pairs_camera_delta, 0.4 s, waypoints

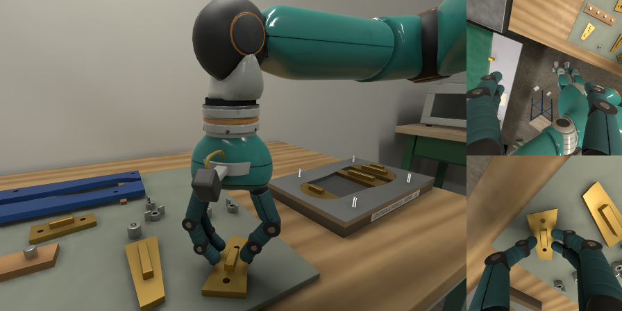R -3 116 281, 0 96 29, -98 -6 21, 21, tips 0 -20 145, 12 18 147, -12 18 147. L -387 -188 -238, 0 96 28, 70 -20 69, 126, tips 0 75 145, 12 -74 147, -12 -74 147. Base. Head -46 16. Camera 1070, 0 -96 -28

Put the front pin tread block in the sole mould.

R: position x=+0 y=+8 z=+2 rotation rx=+0.1 ry=+0.0 rz=+0.1 thumb thumb_x=+0 thumb_y=+1 thumb_z=+0 index index_x=+0 index_y=+0 index_z=+0 middle middle_x=+0 middle_y=+0 middle_z=+0 | L: position x=+0 y=+0 z=+0 | base forward=+0 left=+0 turn_left=+0.0
